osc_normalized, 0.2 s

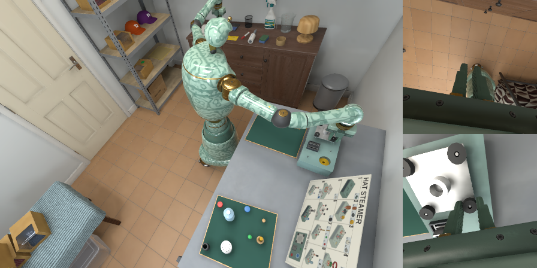R 461 -643 109, 1 1 -100, 65 -76 0, 24. L 364 659 233, -1 0 -100, 62 -78 -1, 11. Base. Camera -218 -971 1072, 4 58 -81, 92 -33 -19

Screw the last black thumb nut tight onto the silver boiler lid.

[0.001, 0.000, 0.000, -0.005, 0.015, -0.663, 0.62, 0.000, 0.000, 0.000, 0.000, 0.000, 0.000, 0.80, 0.000, 0.000, 0.000]
